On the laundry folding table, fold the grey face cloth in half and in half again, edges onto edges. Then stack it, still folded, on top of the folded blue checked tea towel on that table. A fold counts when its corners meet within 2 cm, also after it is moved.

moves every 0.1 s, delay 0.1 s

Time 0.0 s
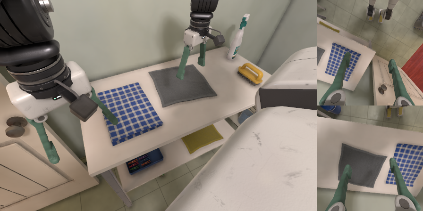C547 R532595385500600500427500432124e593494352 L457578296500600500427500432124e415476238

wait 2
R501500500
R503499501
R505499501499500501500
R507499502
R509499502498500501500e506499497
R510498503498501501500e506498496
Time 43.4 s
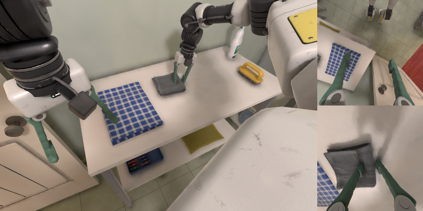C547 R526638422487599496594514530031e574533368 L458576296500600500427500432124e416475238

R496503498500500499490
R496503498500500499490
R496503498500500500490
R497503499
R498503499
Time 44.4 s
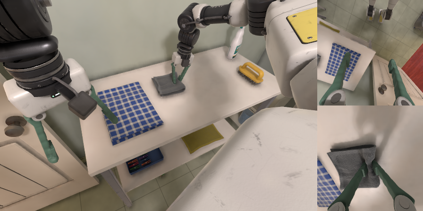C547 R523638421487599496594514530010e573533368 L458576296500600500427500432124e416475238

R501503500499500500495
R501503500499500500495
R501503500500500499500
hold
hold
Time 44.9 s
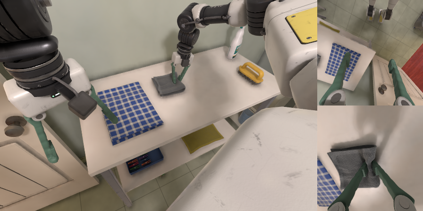C547 R523638421487599496594514530010e572533368 L458576296500600500427500432124e416475238

hold
hold
R499499499500500500500
R496493498499500501500
R492483497499499503500
R488474496498499505500
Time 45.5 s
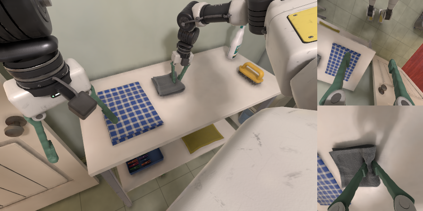C547 R522636420486599495594515530010e573532368 L458576296500600500427500432124e416475238

R484466494498500507500
R480462492497500508500
R476458490496499509500
R473457489496499510500
R470459486496500511500
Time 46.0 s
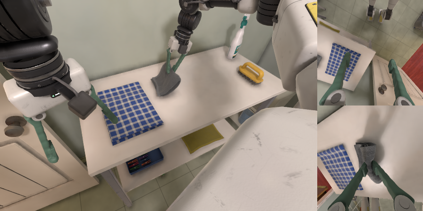C547 R511616416472596491591529530009e577526367 L458576296500600500427500432124e416475238

R469463483496500511500
R466471478496500510500e508494498
R462479473496500509500
R459486470497499507500
R459492469498497505500
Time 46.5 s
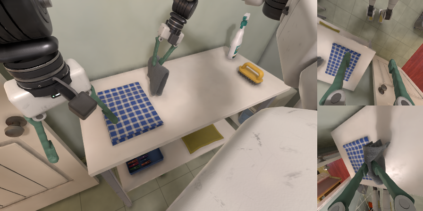C547 R493600404456589485584546528009e580523365 L458577296500600500427500432124e416475238

R458497469499496503500
R458500468500496502500
R458500468500496501500e479499504
R458500468499496501500e475496503
R458500468500496501500
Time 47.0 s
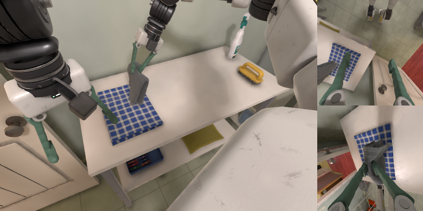C547 R470599387455587481581549533009e572523367 L458577296500600500427500432124e416475238

R459501468500496501500
R460501469500496501500
R462502471500496500500
R467505475500497500500
R472507479
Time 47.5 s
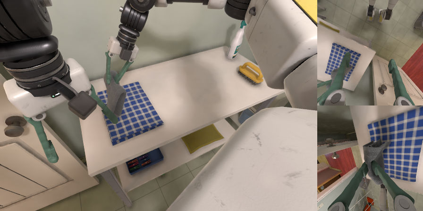C547 R448600370456587478578549538009e556523368 L458576296500600500427500432124e416475238

R478510484500499501500
R485512489
R497515496e498506501
R507518501e506506503
R515519506
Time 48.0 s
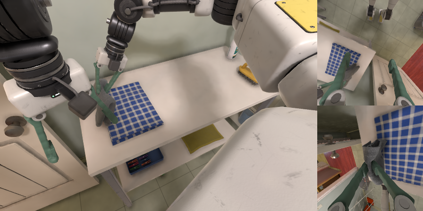C547 R441606365456587478578549539009e547526367 L458577296500600500427500432124e416475238

R520520510
R523520512
R525520512
R525519513
R525519513
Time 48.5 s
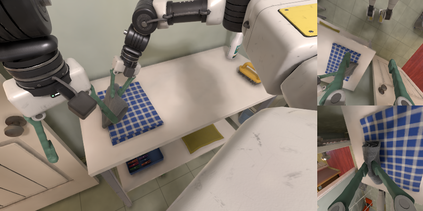C547 R452617370456587478578550539009e556531368 L458576296500600500427500432124e416475237

R525519513
R525519512
R524519511
R521518511
R519515510e510503500
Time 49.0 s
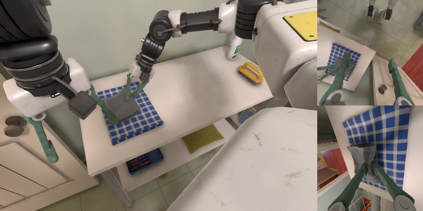C547 R465627377456587478578550539009e566536369 L458576296500600500427500432124e416475237

R517512508
R513508507
R509505504
R504502502
hold
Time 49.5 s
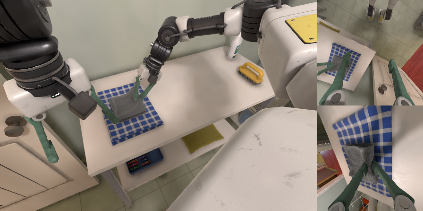C547 R472632380456587478577550539009e571538368 L458577296500600500427500432124e416475238

hold
hold
R501499501500500500505
R502498501500500500510
R503497502500500500508
R504496502500500500519
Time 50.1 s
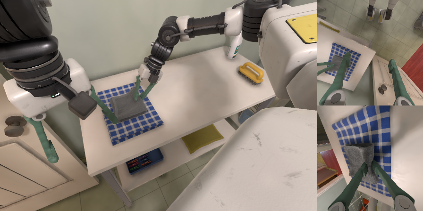C547 R473632380456587478578549539015e571538368 L458577296500600500427500432124e416475238

R506492503
R508488504500500500521
R511481505
R512475506501499498518
R514467507502499496500
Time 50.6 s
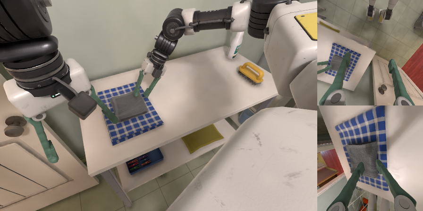C547 R478625383456587478578549539041e575535367 L458577296500600500427500432124e416475238

R515463507503500493519
R515462507504500490500e493471499
R514463507505500489511e488469498
R511472506504500491500
R507483504503500494500
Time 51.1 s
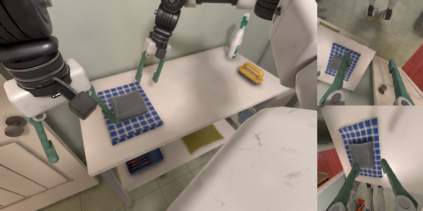C547 R485606387469594485584535542070e575523367 L458577296500600500427500432124e416476238

R503493502
R501497501500500498500
hold
hold
R493503499501499499494
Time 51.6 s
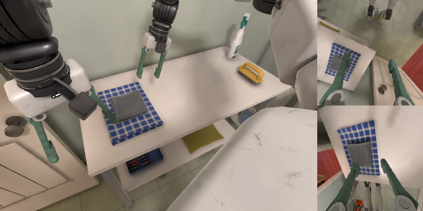C547 R487603387473595486585530543070e573519366 L458577296500600500427500432124e416475238

R485507499502500497481
R473512500503500494500
R463516500504500492465
R456518499505500490500
R454520498506500490460
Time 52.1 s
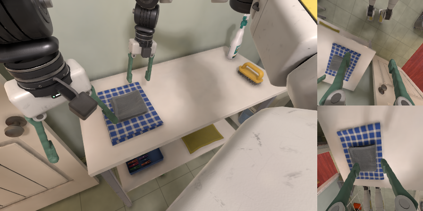C547 R474609387482598490587520544066e557519367 L458577296500600500427500432124e416475238

R455519498506500490460
R458519498505500491463e428504480
R462520497504500493500e436505476
R467522495504500495488e448509477
R474522494e466512483
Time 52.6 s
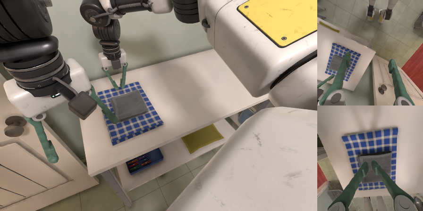C547 R451619386499600498589502545008e518521358 L458577296500600500427500432124e416475238

R481521493501500500495
R488516494
R492511496
R496505499
hold
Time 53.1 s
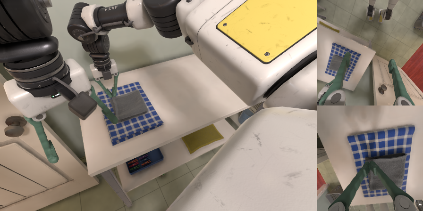C547 R443628383500600500589500545000e505527351 L458577296500600500427500432124e416475238

R500500500
hold
hold
R500502500
R500504500
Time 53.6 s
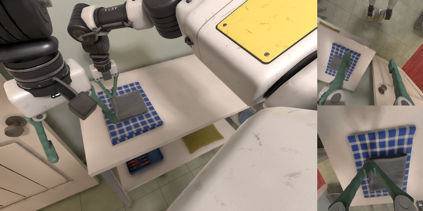C547 R443628383500600500589500545000e505527351 L458577296500600500427500432124e416475238

R500506500
R500506500
R500506500
R500506500
R500506500
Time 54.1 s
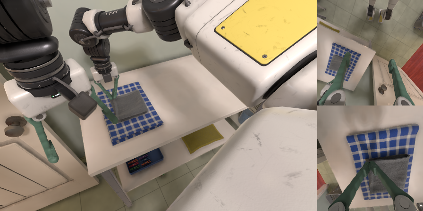C547 R443631383500600500589500545000e505529351 L458577296500600500427500432124e416475238

R500505500
R500505500
R500506500
R500506500
R500506500
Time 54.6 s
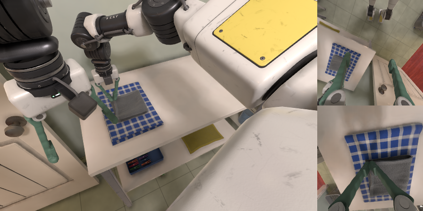C547 R443634382500600500589500545000e505531351 L458577296500600500427500432124e416475238

R500506500
R500506500
R500506500
R500506500
R500507500
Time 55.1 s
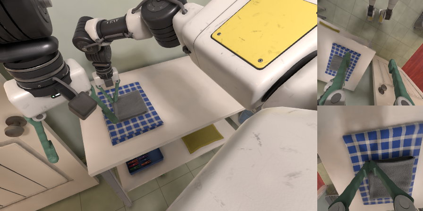C547 R443637383500600500589500545000e504533351 L458577296500600500427500432124e416475238

R501508500
hold
R500500500
hold
hold
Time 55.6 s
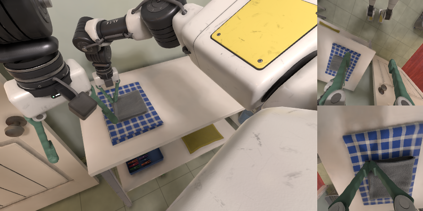C547 R443637383500600500589500545000e504533351 L458577296500600500427500432124e416475238

hold
hold
hold
R501501500
R501499500
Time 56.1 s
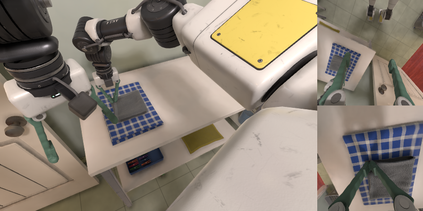C547 R443637383500600500589500545000e504533351 L458577296500600500427500432124e416475238

R500495500
R500491500500500500510
R501487501500500500506
R503483501500500500517
R506478502
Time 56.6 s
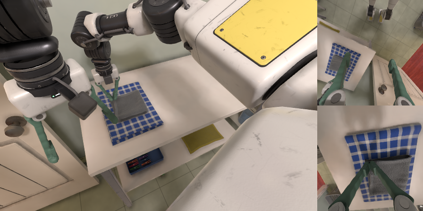C547 R443632383500600500589500545003e505531352 L458577296500600500427500432124e416475238

R510473504500500500537
R517468504
R522466503500500499540
R524466502500500499532e526473509
R524470501499500500526e525471505
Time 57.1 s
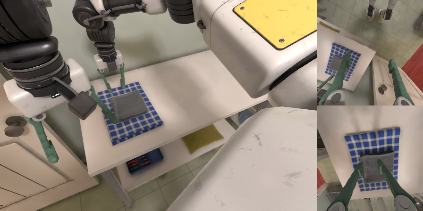C547 R451616384500600501589500545051e514520356 L458577296500600500427500432124e416475238

R519478501e520477503
R513486501
R506493500
R501498500500500499500
hold
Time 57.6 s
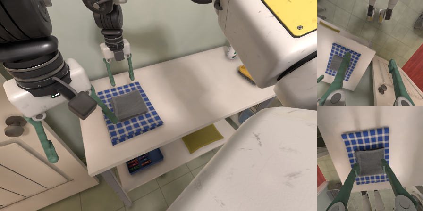C547 R459607385499600500589501545070e524510358 L458577296500600500427500432124e416475238

hold
hold
R501501501
hold
R500500500
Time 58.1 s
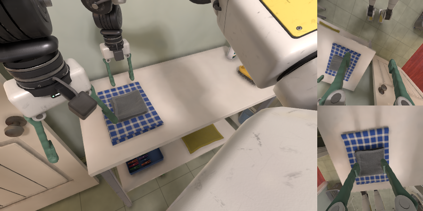C547 R459608385500600500589500545070e523510357 L458577296500600500427500432124e416475238

hold
hold
hold
hold
hold
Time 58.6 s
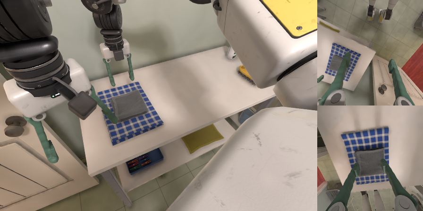C547 R459608385500600500589500545070e523510357 L458577296500600500427500432124e416475238

hold
hold
hold
hold
hold
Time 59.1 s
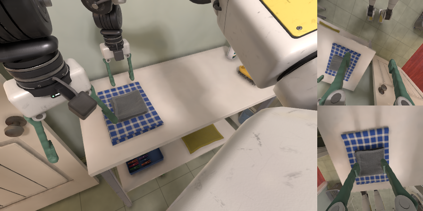C547 R459608385500600500589500545070e523510357 L458577296500600500427500432124e416475238

done
